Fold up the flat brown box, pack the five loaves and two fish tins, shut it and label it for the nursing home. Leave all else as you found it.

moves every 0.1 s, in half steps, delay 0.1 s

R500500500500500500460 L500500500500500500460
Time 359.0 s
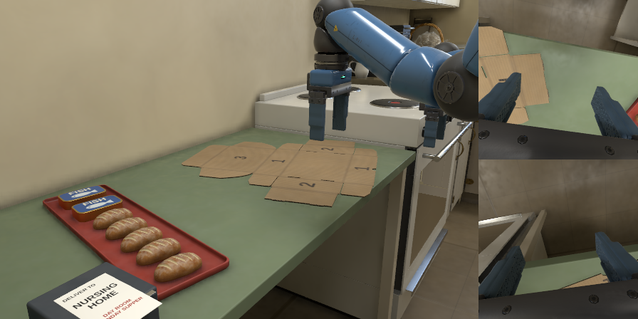C517 R635578530500600500440500420094e659530454 L546553458500600500440500420094e579519390

R498500488500498500460 L513506475504498501460
R497498472500496500460 L530514438510496505460
R498498461500496500500 L541520413513496506500
R497498457500496500460 L546520407509496503500
R497500457500496500460 L546520409505496503460
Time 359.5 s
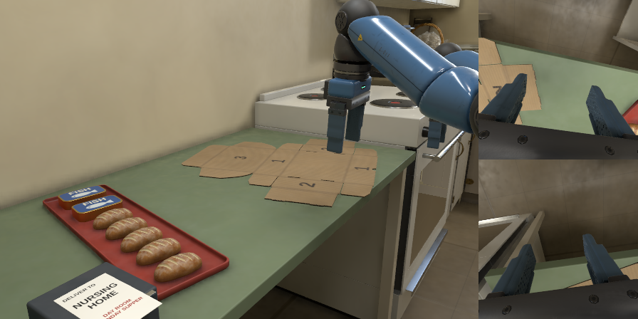C517 R635578522500600500443500418050e660531448 L554557441496600508442505418065e589529370

R496504461500496500460 L545522412503496501460
R495510466500496500465 L543522412502496499460
R495514466500496500500 L543522412500496500463
R496516463500496500500 L544522410497496499500
R496516463500496500500 L544522410494494496500
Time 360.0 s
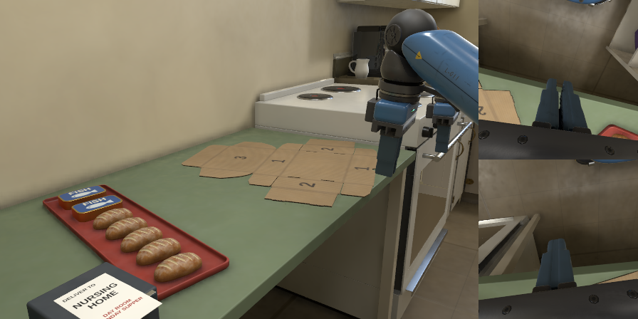C517 R633581513500600500445500416000e662532440 L565562419495599510445505417001e600532349

R498512473500496500500 L531516435
R499506490 L514506472496498499500
hold
R499502503498500501500
hold
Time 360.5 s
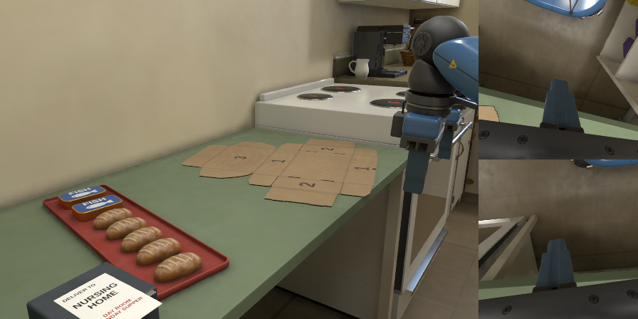C517 R633583508500600500447500415000e664532435 L571565408497600506448504415000e606532336

hold
B501497501
B505491504
B511482508
B517472511
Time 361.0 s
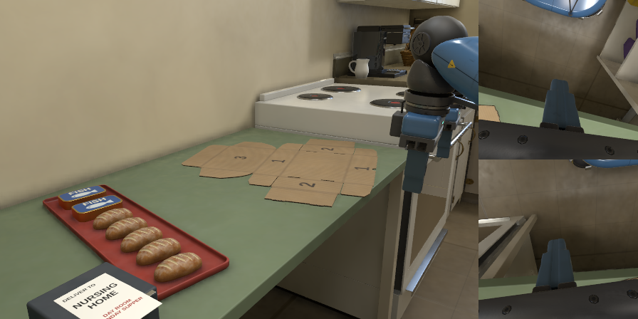C517 R632582510500600500448500415000e664532437 L571564409497600507448504415000e606532338

B521464514
B525458517
B528452519
B531448521
B533446522
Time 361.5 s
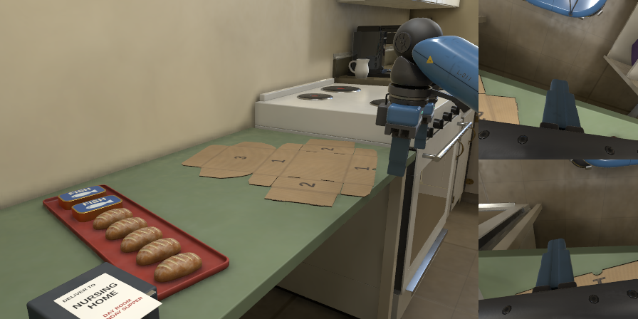C517 R626583539500600500454500411000e662532469 L571565434496600506455504411000e612532365

B534445523
B533445523
B532447522
B530450520
B527454519
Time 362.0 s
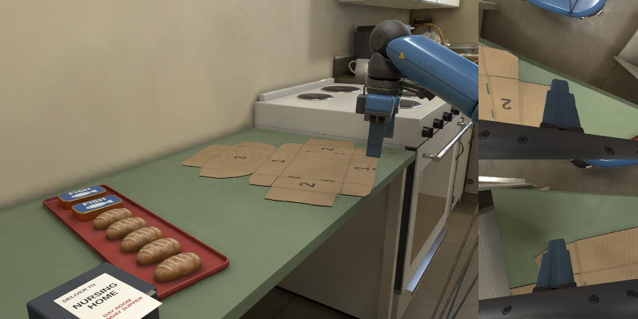C517 R615583570500600499461500408000e658532499 L570565460496600505462503408000e616532392

B524460517
B520467514
B515475510
B509483507
B504492503
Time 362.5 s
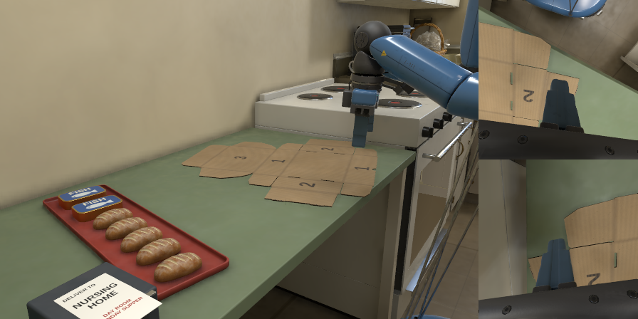C517 R607583591500600499467499406000e653532525 L567565479495600505467503406000e617532416

hold
hold
hold
hold
hold
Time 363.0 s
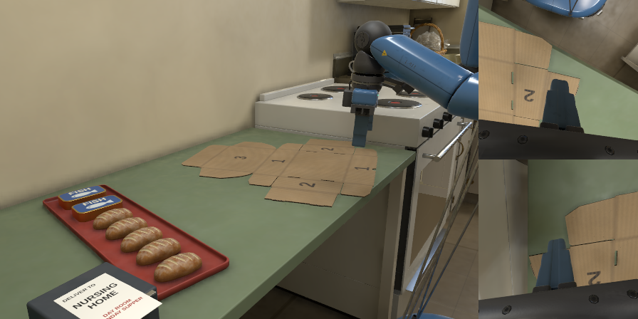C517 R607582590500600500467500406000e653532525 L568565478495600506467504406000e617532416

hold
hold
hold
hold
R499498503 L497534505497500497500
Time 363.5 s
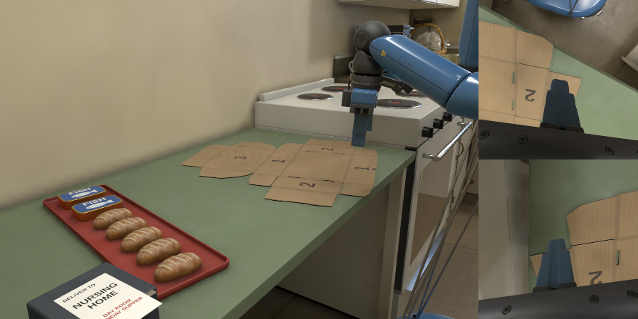C517 R607583590500600500467500406000e653532526 L567565478495600505467504406000e617532416

R498500507 L497570511494500496500
R497500511 L497580511494500494500
R497500509 L498574507494502494500
L499544503
L499514498
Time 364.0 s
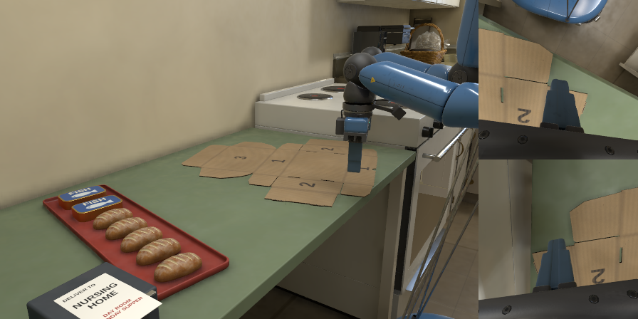C517 R606583592500600500467500406000e652532527 L567583481500600500466500406000e616532418

R502498499 L501500497
hold
hold
hold
hold
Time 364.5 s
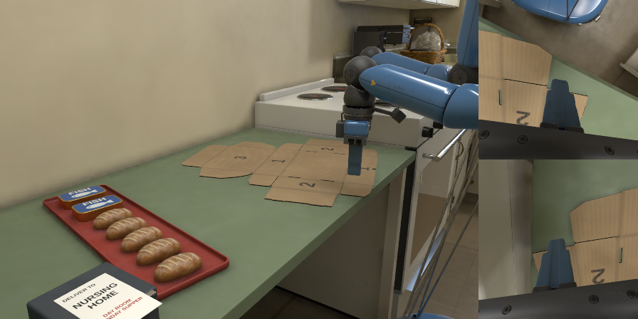C517 R606583592500600500467500406000e652532527 L567583480500600500466500406000e616532418

L499498503
hold
L500500500
hold
hold
R502534493 L501534496
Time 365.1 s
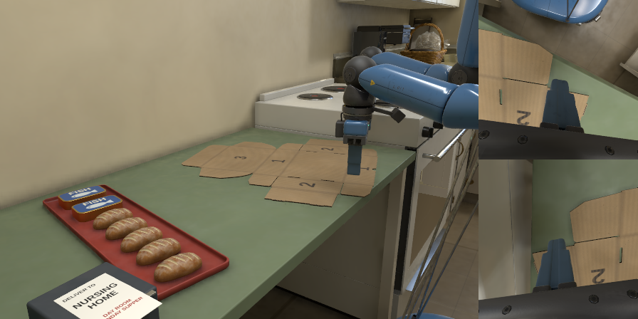C517 R606583592500600500467500406000e652532527 L567583481500600500466500406000e616532418

R504566486500502500500 L504566492
R505562488 L504562494
R502544493 L502544499
R501534496 L501532502
R499526498 L501526502
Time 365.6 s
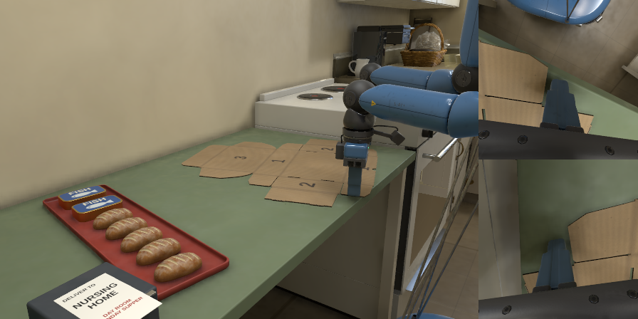C517 R607597590500600500466500406000e653532525 L567597480500600500466500406000e617532417

R499514498 L501514502
hold
hold
R499502498 L501502502
R499500496 L501500504
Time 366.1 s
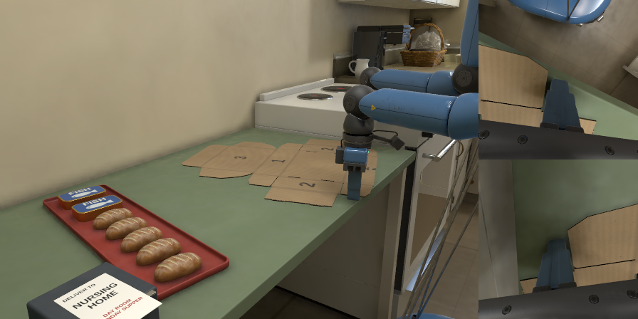C517 R607598590500600500466500406000e653532525 L567598480500600500466500406000e616532417

R497500490 L503500510
R496500487 L504500513
R496500489 L504500511
R497500490 L502500508
R498496492 L502496508
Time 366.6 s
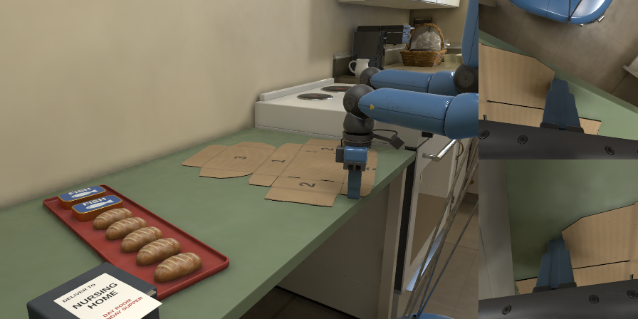C517 R606598588500600501466501406000e654532524 L568598482500600499466499406000e615532418

R498492492 L502492508
R498488492 L502486508
R499484490 L503480510
R498476488 L502474512
R498470486 L502468514
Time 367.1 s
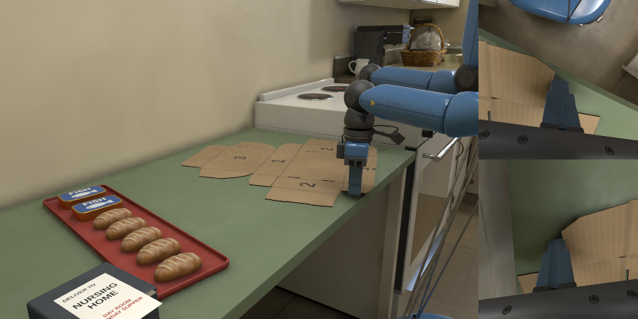C517 R606594587501600501466501406000e655532524 L568594482500600499467499406000e615532418

R496468482 L504464518
R495468478 L507462521
R492470475 L509464527
R491472473 L509468529
R490474470 L510472530
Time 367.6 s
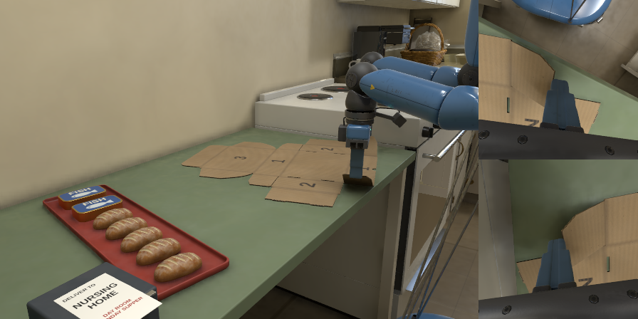C517 R604584583500600501466501406000e656532522 L570584486500600499467499406000e613532420

R489478468 L511478532
R489484466 L511482534
R488490464 L512488536
R486492464 L512490538
R486494464 L512494538
